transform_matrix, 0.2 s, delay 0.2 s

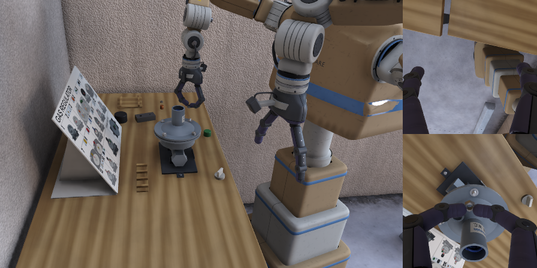R 363 -259 174, 1 0 -100, -49 87 0, 7, tips 0 -12 130, 0 11 131. L 398 294 320, 0 0 -100, 0 -100 0, 126, tips 0 75 146, 0 -74 147. Base. Camera 810 786 714, -38 -78 -49, -91 40 5
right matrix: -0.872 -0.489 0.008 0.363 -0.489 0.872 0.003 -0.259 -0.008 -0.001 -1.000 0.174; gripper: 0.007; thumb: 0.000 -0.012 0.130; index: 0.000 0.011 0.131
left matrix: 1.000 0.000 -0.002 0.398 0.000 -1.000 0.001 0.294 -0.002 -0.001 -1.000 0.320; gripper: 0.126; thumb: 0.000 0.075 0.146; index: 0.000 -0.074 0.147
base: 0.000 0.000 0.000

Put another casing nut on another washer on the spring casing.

right matrix: -0.859 -0.512 0.003 0.360 -0.512 0.859 0.010 -0.248 -0.008 0.007 -1.000 0.153; gripper: 0.000; thumb: 0.000 -0.007 0.127; index: 0.000 0.003 0.127
left matrix: 1.000 0.000 -0.002 0.398 0.000 -1.000 0.001 0.294 -0.002 -0.001 -1.000 0.321
